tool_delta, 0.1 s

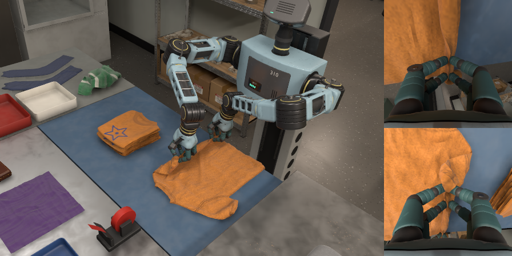R 18 914 1036, -14 99 10, -82 -17 54, 0, tips 19 -10 128, 19 6 127, -19 8 128, -19 -8 128. L 167 957 1218, -19 96 19, -68 -27 68, 0, tips 18 9 128, 19 -6 127, -19 -7 128, -19 8 128. Base. Camera 994, 4 60 80, 100 -7 0

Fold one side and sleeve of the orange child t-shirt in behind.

R502481505496502488500t500523487i500468477m500467476r500533477 L499492499495500500500t500477487i500530478m500531477r500467476 B500500500
